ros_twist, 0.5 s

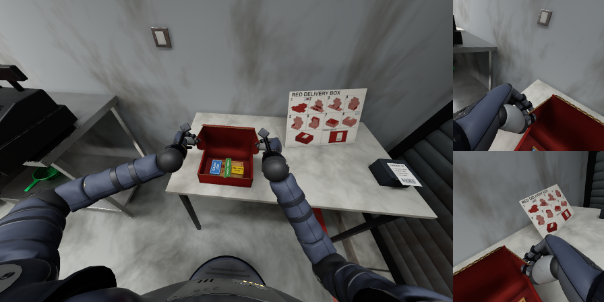R 573 -103 190, 64 46 -61, 61 -79 4, 0, tips 17 39 124, 22 53 126, 4 51 125, -13 55 121, -28 49 109. L 583 162 190, 61 -50 -61, -65 -76 -3, 0, tips 17 -39 124, 21 -53 125, 4 -51 125, -12 -50 120, -28 -50 109. Base. Camera 127 5 646, 66 4 -75, 6 -100 0

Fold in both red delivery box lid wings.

right_twist: {linear: {x: -0.041, y: 0.051, z: -0.031}, angular: {x: 0.01, y: -0.18, z: -0.20}}
right_gripper: {position: 0.000}
right_thumb: {thumb_x: -0.002, thumb_y: 0.001, thumb_z: 0.000}
right_index: {index_x: 0.000, index_y: 0.000, index_z: 0.000}
right_middle: {middle_x: 0.000, middle_y: 0.003, middle_z: 0.002}
right_ring: {ring_x: 0.000, ring_y: -0.002, ring_z: 0.000}
right_little: {little_x: 0.000, little_y: 0.000, little_z: 0.000}
left_twist: {linear: {x: -0.044, y: -0.049, z: -0.031}, angular: {x: -0.02, y: -0.19, z: 0.20}}
left_gripper: {position: 0.000}
left_thumb: {thumb_x: -0.004, thumb_y: 0.000, thumb_z: 0.001}
left_index: {index_x: 0.000, index_y: 0.000, index_z: 0.000}
left_middle: {middle_x: 0.001, middle_y: -0.003, middle_z: 0.002}
left_ring: {ring_x: 0.000, ring_y: 0.000, ring_z: 0.000}
left_little: {little_x: 0.000, little_y: 0.000, little_z: 0.000}
cmd_vel: {linear: {x: 0.000, y: 0.000}, angular: {z: 0.000}}
